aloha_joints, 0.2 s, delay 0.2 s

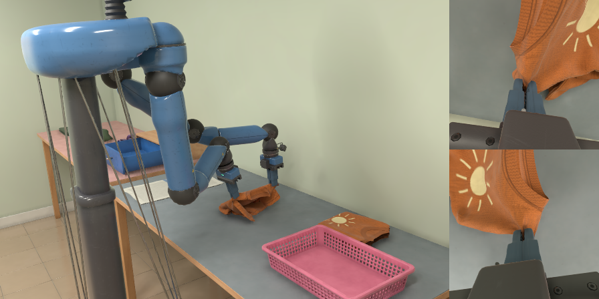R joints -36 2 106 -8 -94 26, 436 7 123, 27 4 -96, 15 -99 0, 3. L joints -20 41 49 -2 -87 -156, 642 20 122, 6 1 -100, -8 100 0, 7. Torso joints 769. Base. Camera -467 -1427 759, 50 83 -25, 85 -53 -6
[-0.345, 0.717, 0.848, -0.027, -1.514, -2.718, 0.07, -0.629, 0.043, 1.851, -0.132, -1.646, 0.455, 0.04, 0.769, 0.000, 0.000, 0.000]

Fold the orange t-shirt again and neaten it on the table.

[-0.345, 0.717, 0.839, -0.027, -1.503, -2.717, 0.07, -0.629, 0.040, 1.845, -0.132, -1.637, 0.457, 0.01, 0.773, 0.000, 0.000, 0.000]
